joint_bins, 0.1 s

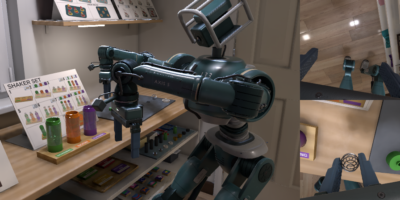R joints 89 90 -73 116 97 -105 61, 335 -425 165, -1 0 -100, -56 -83 1, 30. L joints 107 41 -94 88 102 -98 48, 502 212 200, 0 0 -100, 0 -100 0, 110. Torso joints 276. Base. Camera 799 933 558, -44 -85 -28, -89 45 1

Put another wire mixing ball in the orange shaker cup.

129 112 130 119 127 124 136 0 128 128 128 128 128 128 128 255 128 128 128 128
